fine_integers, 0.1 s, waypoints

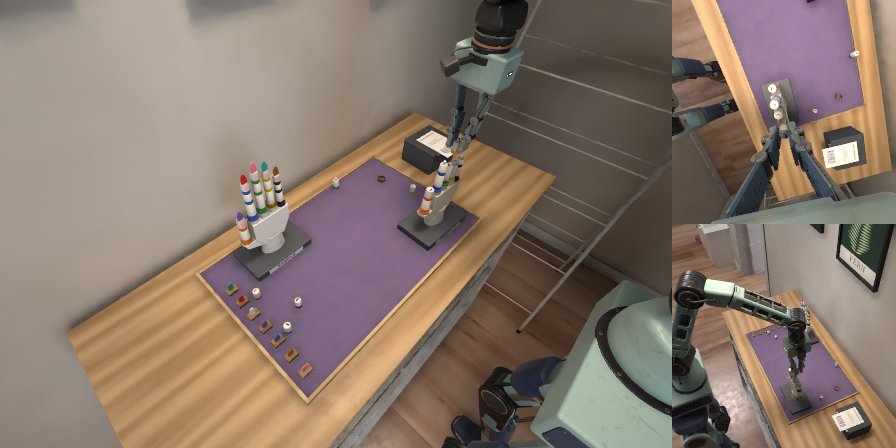R 456 -180 256, 1 0 -100, 100 -5 1, 15. Base. Camera 219 416 658, 47 -47 -75, -71 -71 0
45599,-17968,25644,22762,21568,152,1468,0,0,0

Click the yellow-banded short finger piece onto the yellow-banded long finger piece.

44928,-18409,24830,22850,21530,20,0,48,23,2
